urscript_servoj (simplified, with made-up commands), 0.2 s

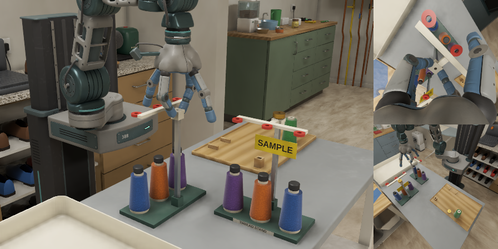R joints 60 -52 13 82 -3 86 -94, 520 -192 1083, 0 0 -100, 2 100 0, 20, tips 0 -20 156, 98 0 155, 0 19 157, -97 0 156. Torso joints 571. Base. Camera 1131 -1015 1398, -55 77 -33, 81 58 1
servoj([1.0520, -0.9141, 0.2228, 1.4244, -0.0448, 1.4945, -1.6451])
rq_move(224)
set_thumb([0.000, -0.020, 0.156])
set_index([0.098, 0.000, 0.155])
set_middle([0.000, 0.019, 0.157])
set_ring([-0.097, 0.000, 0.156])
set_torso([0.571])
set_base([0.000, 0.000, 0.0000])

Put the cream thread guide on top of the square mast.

servoj([1.0565, -0.9213, 0.2247, 1.4395, -0.0363, 1.4779, -1.6510])
rq_move(247)
set_thumb([0.000, -0.004, 0.148])
set_index([0.097, 0.000, 0.155])
set_middle([0.000, -0.010, 0.138])
set_base([0.000, 0.000, 0.0001])
